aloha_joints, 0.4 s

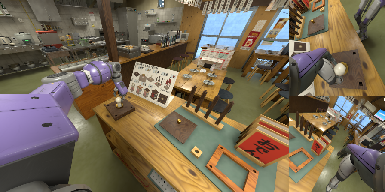R joints 85 88 -37 121 -97 82 -148, 421 -361 354, 0 0 -100, 100 0 0, 96, tips 15 -12 123, 21 106 124, 4 106 125, -13 107 122. L joints 82 70 -63 59 91 -85 -87, 434 561 120, -12 45 -88, -24 85 47, 28, tips 15 -19 125, 14 -80 126, 6 -43 74, -10 -40 66. Torso joints 472. Base. Head 40 37. Camera 133 56 555, 61 51 -60, 65 -76 0
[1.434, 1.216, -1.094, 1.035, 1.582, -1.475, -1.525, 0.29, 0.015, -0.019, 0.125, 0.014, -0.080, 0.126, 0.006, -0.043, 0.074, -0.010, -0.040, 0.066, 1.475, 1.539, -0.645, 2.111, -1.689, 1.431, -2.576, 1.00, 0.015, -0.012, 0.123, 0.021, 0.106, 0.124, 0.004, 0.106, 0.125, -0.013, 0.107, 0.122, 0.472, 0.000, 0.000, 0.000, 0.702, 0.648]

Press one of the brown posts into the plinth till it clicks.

[1.551, 1.244, -1.043, 1.078, 1.542, -1.640, -1.487, 0.14, 0.015, -0.026, 0.123, 0.016, -0.071, 0.124, 0.006, -0.044, 0.073, -0.010, -0.040, 0.065, 1.475, 1.538, -0.645, 2.111, -1.689, 1.431, -2.576, 1.00, 0.015, -0.012, 0.123, 0.021, 0.106, 0.124, 0.004, 0.106, 0.125, -0.013, 0.107, 0.122, 0.473, 0.000, 0.000, 0.000, 0.703, 0.647]
